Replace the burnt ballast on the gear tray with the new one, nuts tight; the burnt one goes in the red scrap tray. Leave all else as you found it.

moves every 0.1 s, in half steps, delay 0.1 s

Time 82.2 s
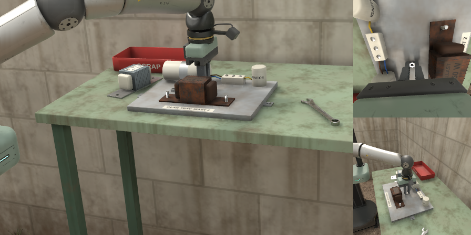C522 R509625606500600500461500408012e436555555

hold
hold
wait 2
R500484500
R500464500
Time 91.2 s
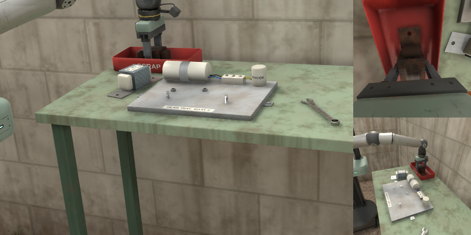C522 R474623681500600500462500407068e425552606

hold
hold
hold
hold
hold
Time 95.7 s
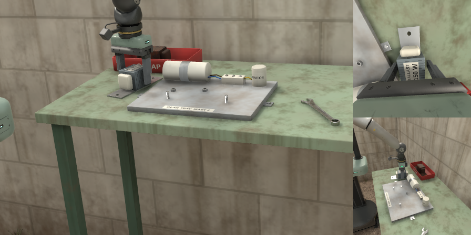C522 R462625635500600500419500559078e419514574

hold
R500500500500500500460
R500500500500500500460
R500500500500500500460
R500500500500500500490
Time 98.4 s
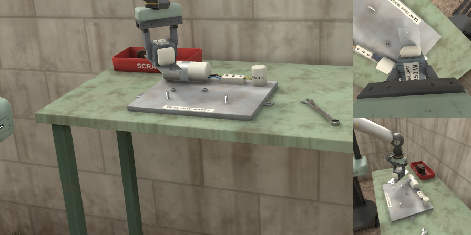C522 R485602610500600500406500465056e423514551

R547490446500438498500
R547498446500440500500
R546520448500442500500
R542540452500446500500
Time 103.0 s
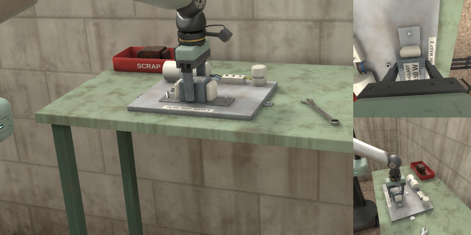C522 R503621589500600500461500408070e434534538

hold
R500484500
R500462500
R500436500
R500422500500500500494
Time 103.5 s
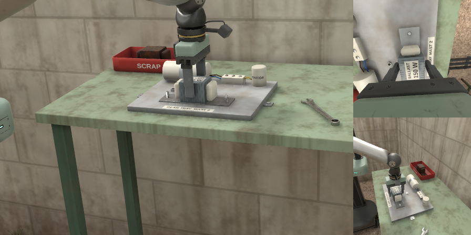C522 R503617589500600500461500408070e433533538

R494434510500504500500
R483460525500510500478
R470490547500516500500
R457514564500522500484
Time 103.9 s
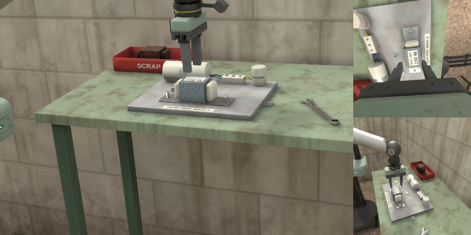C522 R502604592500600500458500409048e430526540

R453546570500524500500
R455568568500524500494
R466562550500520500500
R479542531500512500500
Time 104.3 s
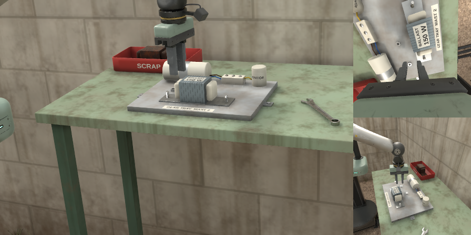C522 R492613607500600500442500418026e430525547

R489522514
hold
hold
hold
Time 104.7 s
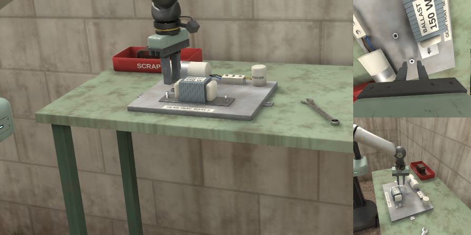C522 R489619611500600500438500421026e431526550

hold
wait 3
R500510502500502500500
R500522502
R500526500
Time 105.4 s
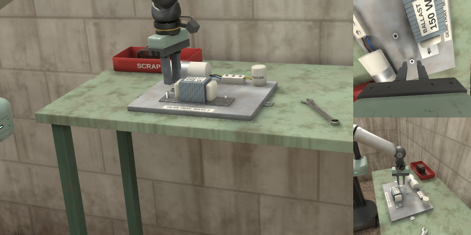C522 R489620611500600500438500422026e431526550

R500524500
R500516500
hold
hold
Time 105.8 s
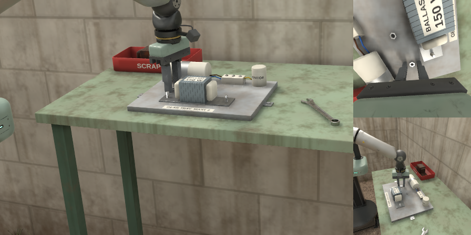C522 R489625611500600500437500422026e432528551

hold
R500500500500500500474
hold
hold
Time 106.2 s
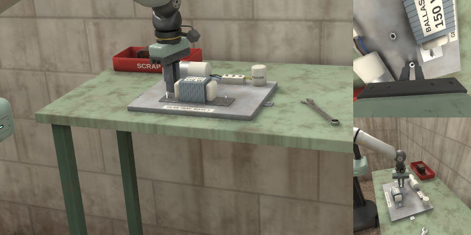C522 R489625611500600500437500422012e432528551

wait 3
R500496500500496500500
R500488500500486500500
R500476496500460500500
R499468486500434500500e499500468
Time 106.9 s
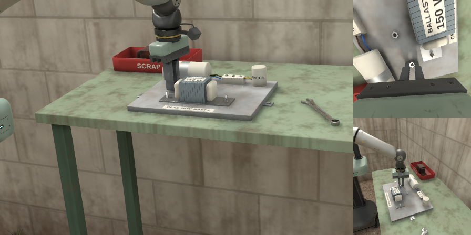C522 R489623611500600500445500416012e432528550

R490466459500416500500
R485468437500410500500
R485474439500428500500
R490484457500454502500
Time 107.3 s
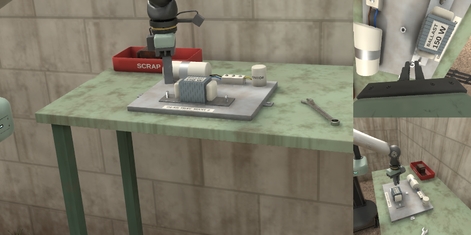C522 R486615601501600500504500400012e430526539

R495492478500478502500
R498498492500494500500
hold
hold
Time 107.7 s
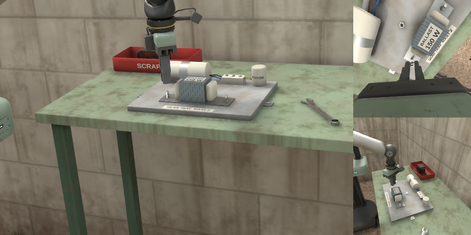C522 R485614597500600500519500402012e428525533

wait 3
R500512502
R500524502
R500524500
R498520500
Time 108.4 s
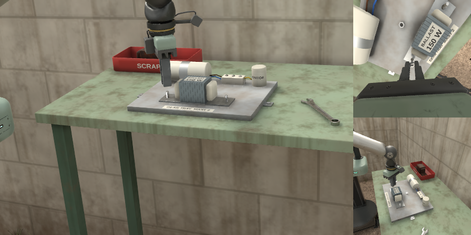C522 R485617597500600500519500402012e429526534

R498518500
R500518500
R500516500
R500514500
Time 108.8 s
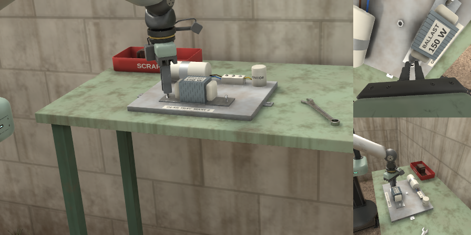C522 R485621597500600500519500402012e430528534

hold
R500504500
hold
hold
R500504500500548500500e498494508
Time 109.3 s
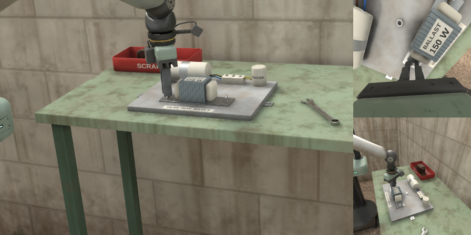C522 R485622597500600500519500402012e430528534

R500504500500598500500
R500504500500614500500
R500504500500616500500
R500504500500618502500
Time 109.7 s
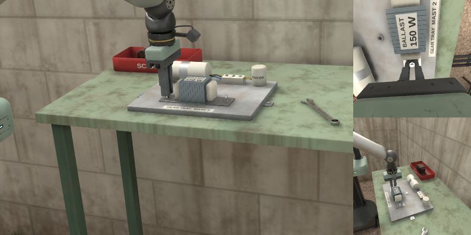C522 R485622597500600500451500413012e429524538

R500504500500618502500
R500504500500616500500e491480530
R500504500500616500500
R500504500500618502500
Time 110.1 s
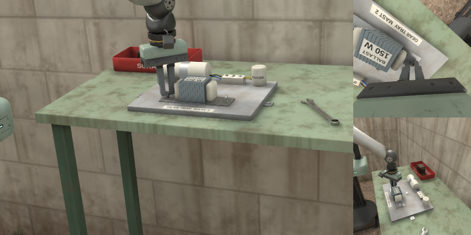C522 R485622597500600500401500483012e426519545

R500504500500618502500
R500504500500616500500
R500504500500616500500
R500504500500618502500
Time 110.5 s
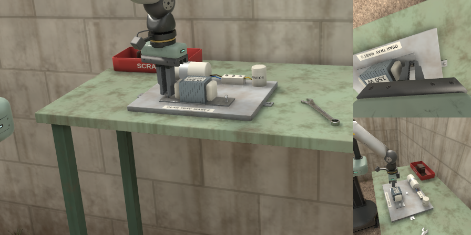C522 R485622597500600500425500566012e423515553

R500504500500618502500
R500504500500616500500
R500504500500616500500e491494532
R500504500500618500500
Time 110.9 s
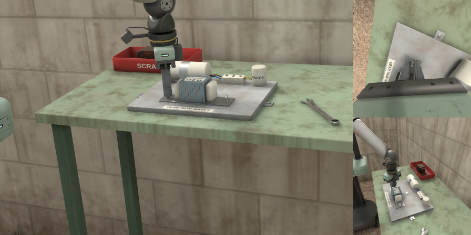C522 R486622597500600500505500600012e420512561

R500504500500618500500
R500504500500616502500
R500504500500616502500
R500504500500616500500
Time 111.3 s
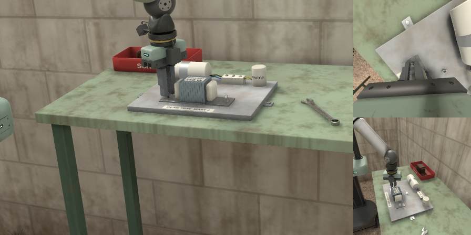C522 R485622597500600500581500559012e418511569

R500502500500618500500
R500502500500618500500
R500502500498608500500
R500502500500566500500
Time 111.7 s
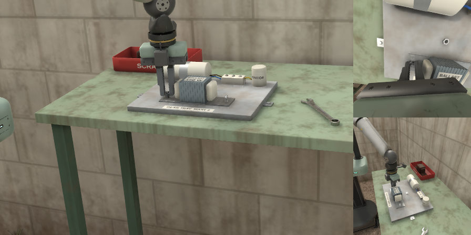C522 R485622597500600500597500474012e415510577

R500502500500522500500
hold
hold
R500502500500500500510
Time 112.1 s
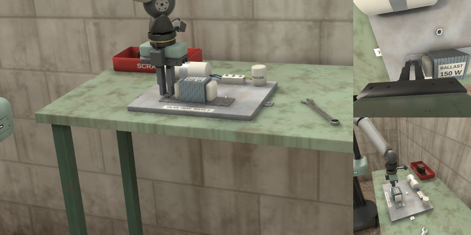C522 R485622597500600500590500457012e414510580

R500502500500500500508
hold
hold
R500500500500474500500
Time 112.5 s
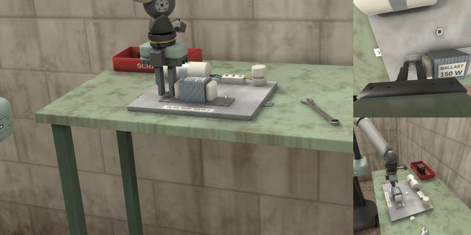C522 R485623597500600500590500456020e414511580

R500500500500428500500
R500498500500398500500e512498462
R502498500500390500500
R502500500500388500500
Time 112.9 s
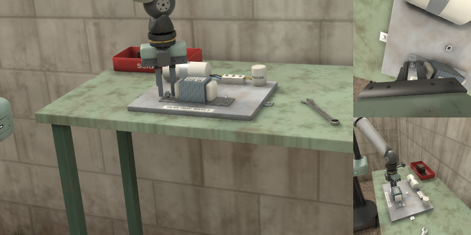C522 R485622597500600500599500513020e416510575

R500500502500386500500
R498500500500388500500
R498500500500388500500
R500502500500386500500
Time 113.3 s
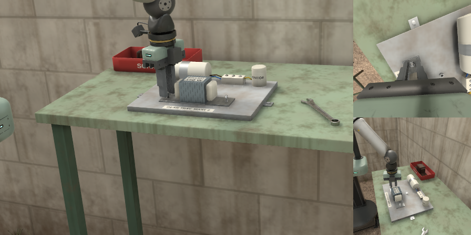C522 R485622597500600500554500584020e418511568

R500502500500388500500
R500500500500388500500
R500498500500388500500e516512459
R500500500500388500500
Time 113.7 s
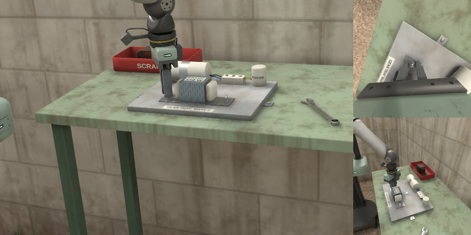C522 R485622597500600500470500595020e421512560

R500502498500388500500
R500500500500388500500
R500500500500388500500
R500500500500388500500
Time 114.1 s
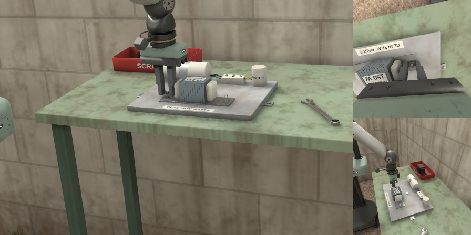C522 R485622597500600500408500538020e424515551

R500500500500388500500
R500500500500388500500
R500500500500388500500
R500502500500386500500e514528465
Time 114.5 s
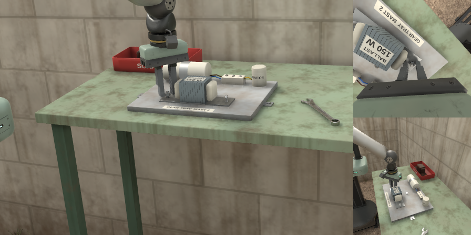C522 R485622597500600500411500454020e426519544

R500502500500388500500
R500500500500388500500
R500500500500388500500
R500500500500414500480
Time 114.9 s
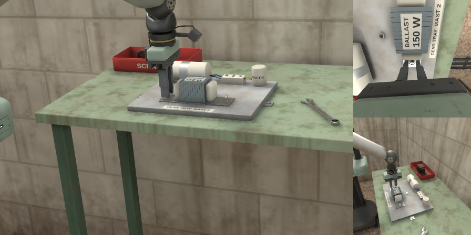C522 R485622597500600500478500402020e429525537

R500500500500460500500
R500500500500490500500
hold
R500500500500528500500
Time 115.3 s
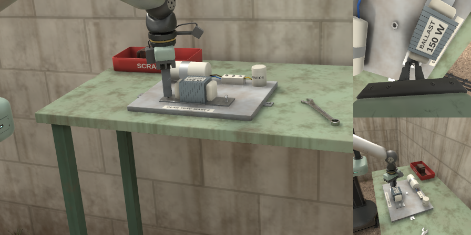C522 R485623597500600500507500400012e430528535

R500500500500574500500e493484512
R500500500500606500500
R500500500500614500500
R500500500500616500500
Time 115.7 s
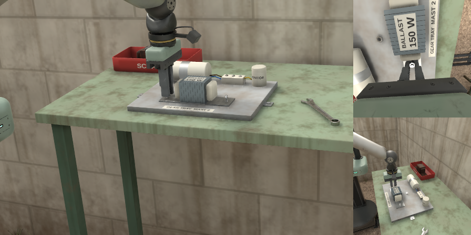C522 R485623597500600500450500414012e429525538

R500500500500616500500
R500500500500616500500
R500500500500614500500e489482530
R500500500500614500500
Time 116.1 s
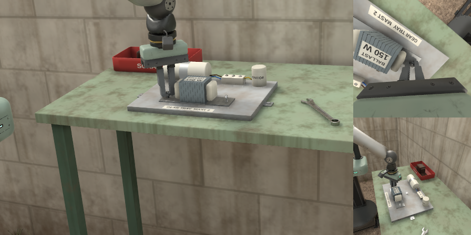C522 R485623597500600500401500485012e426519545

R500500500500616500500
R500500500500616502500
R500500500500614502500
R500500500500614500500
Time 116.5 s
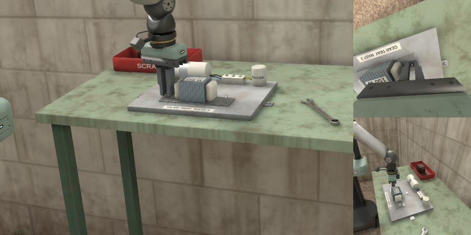C522 R485623597500600501426500568012e423515553

R500500500500616500500
R500500500500616502500
R500500500500614500500
R500500500498614500500e491494532
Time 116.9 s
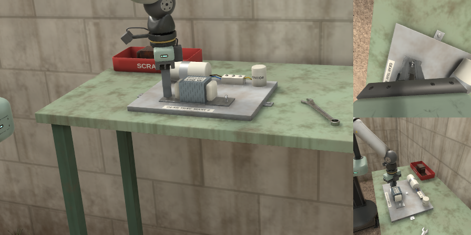C522 R485623597500600501507499600012e420512561

R500500500500616500500
R500500500500616500500
R500500500500614500500
R500500500500614500500
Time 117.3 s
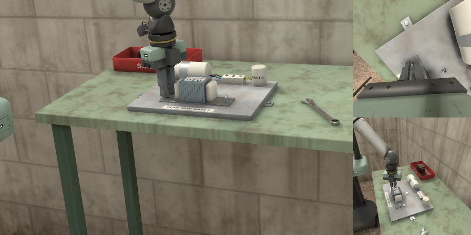C522 R485623597500600500582500557012e418511569

R500500500500616500500
R500500500500616500500
R500500500500614500500
R500500500500588500500
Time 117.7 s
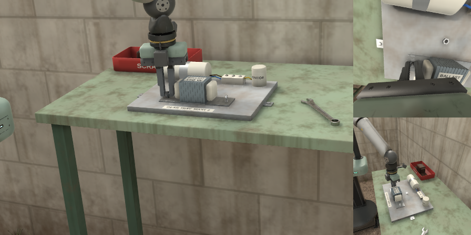C522 R485623597500600500596500472012e415510577

R500500500500542500500
hold
hold
R500500500500498500510
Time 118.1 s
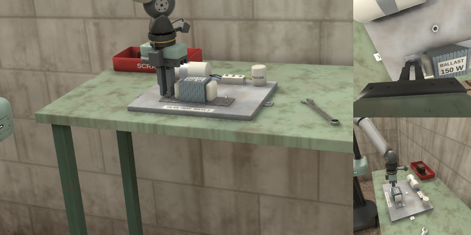C522 R485623597500600500584500445012e414511581

R500500500500498500508
hold
hold
R500500500500492500500
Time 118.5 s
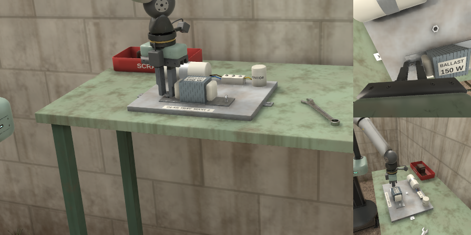C522 R485623597500600500584500446020e414511581

R500500500500452500500
R500500498500410500500
R500500498500392500500
R500500500500388500500
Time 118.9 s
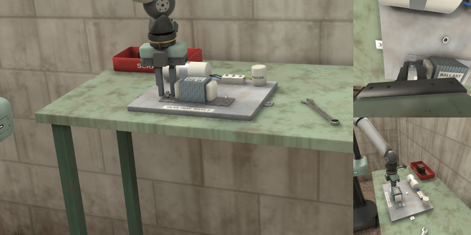C522 R485623597500600500599500490020e415510578

R500500500500386500500
R500500500500386500500e514504459
R500500500500388500500
R500500500500388500500
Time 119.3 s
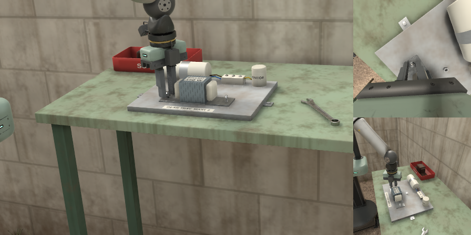C522 R485623597500600500571500570020e418511569

R500500500500388500500
R500500500500388500500
R500500500500388500500
R500500500500388500500
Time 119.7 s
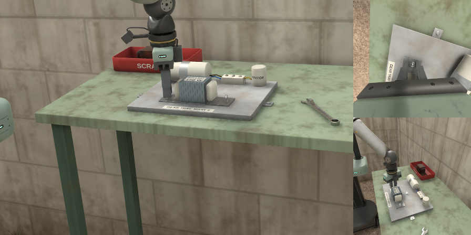C522 R485623597500600500492500600020e420512561

R500500500500388500500
R500500500500388500500
R500500500500388500500e516516461
R500502500500388500500
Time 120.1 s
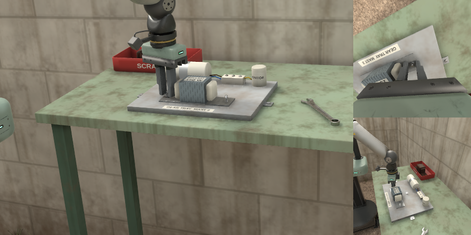C522 R485623597500600500426500567020e423514554

R500502500500388500500
R498500500500388500500
R500500500500386500500
R500500500500386500500
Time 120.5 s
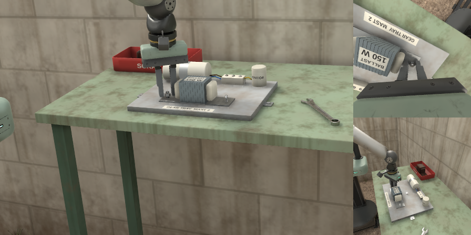C522 R485623597500600500403500475020e426519546

R500500500500388498500
R500500500500388500500e512528464
R500500500500388500500
R500502500500396500480
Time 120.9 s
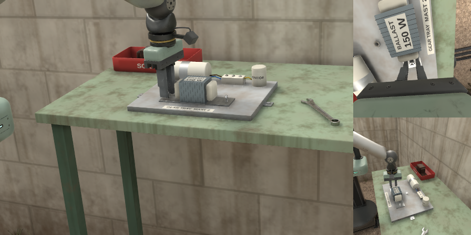C522 R485623597500600500457500410020e429524539

R498500500500436500500
hold
R500500500500498500500
R500500500500508500500
